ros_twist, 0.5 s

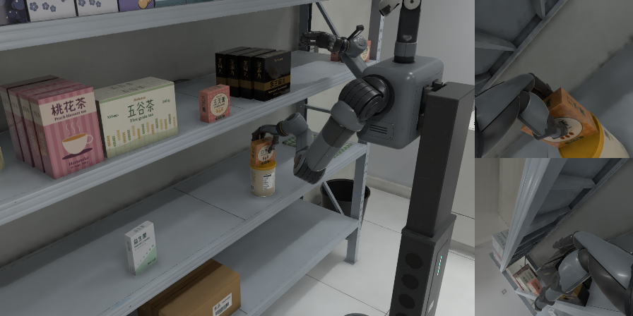R 455 -140 663, -14 99 -6, 94 15 31, 96, tips 17 -13 122, 29 106 124, 6 107 125, -18 107 121. L 620 -19 226, 38 6 -92, -92 7 -38, 40, tips 17 -9 124, 25 -64 125, 6 -68 125, -15 -74 121. Camera -484 1400 976, 61 -68 -41, -75 -66 -2

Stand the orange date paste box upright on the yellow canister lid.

right_twist: {linear: {x: 0.000, y: 0.000, z: 0.000}, angular: {x: 0.00, y: 0.00, z: 0.00}}
right_gripper: {position: 0.096}
right_thumb: {thumb_x: 0.000, thumb_y: 0.000, thumb_z: 0.000}
right_index: {index_x: 0.000, index_y: 0.000, index_z: 0.000}
right_middle: {middle_x: 0.000, middle_y: 0.000, middle_z: 0.000}
right_ring: {ring_x: 0.000, ring_y: 0.000, ring_z: 0.000}
left_twist: {linear: {x: 0.001, y: 0.000, z: -0.003}, angular: {x: 0.00, y: 0.00, z: 0.00}}
left_gripper: {position: 0.043}
left_thumb: {thumb_x: -0.002, thumb_y: 0.046, thumb_z: 0.005}
left_index: {index_x: 0.002, index_y: -0.023, index_z: 0.006}
left_middle: {middle_x: 0.000, middle_y: -0.018, middle_z: 0.004}
left_ring: {ring_x: 0.000, ring_y: -0.007, ring_z: 0.001}
